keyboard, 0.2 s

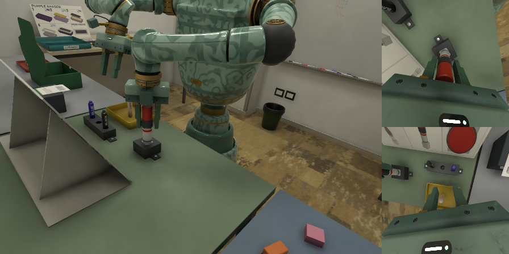R -251 239 759, -15 94 -31, -92 -2 39, 34. L -94 323 586, 0 100 1, 100 0 5, 39. Base. Camera 420, 4 48 87, 100 -9 0

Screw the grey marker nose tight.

L> q24
